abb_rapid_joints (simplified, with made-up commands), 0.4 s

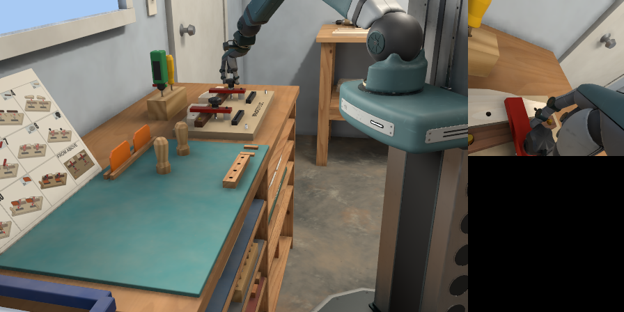R joints 77 56 69 17 2, 248 -713 893, 1 -1 -100, 20 -98 1, 10, tips -1 29 125, 32 63 126, 6 44 70. Torso joints 638. Base. Camera 671 857 1284, -24 -89 -39, -96 27 -3
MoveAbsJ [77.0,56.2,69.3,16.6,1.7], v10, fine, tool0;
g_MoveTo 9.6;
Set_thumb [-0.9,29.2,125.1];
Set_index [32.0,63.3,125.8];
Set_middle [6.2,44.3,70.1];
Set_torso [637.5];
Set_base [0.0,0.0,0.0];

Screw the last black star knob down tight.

MoveAbsJ [77.0,56.3,69.2,16.7,1.7], v10, fine, tool0;
g_MoveTo 2.0;
Set_thumb [17.5,42.0,120.6];
Set_index [19.3,51.8,121.2];
Set_middle [6.1,44.3,69.3];
Set_base [0.1,0.0,0.0];
